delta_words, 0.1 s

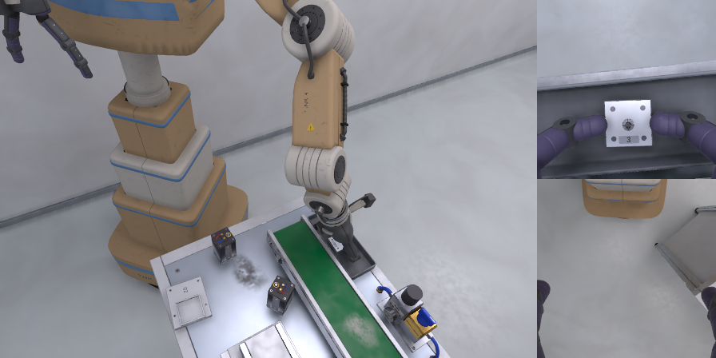R -389 345 571, 0 100 0, 96 0 -29, 126, tips 0 -74 146, 0 74 147. L 189 654 389, 31 94 14, 43 0 -90, 32, tips 0 26 130, 0 -22 130. Camera 1461, 3 75 66, 100 -4 0

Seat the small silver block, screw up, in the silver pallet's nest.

R right 0 L left 1 up 11 away 2 close 15t500495499i500506498
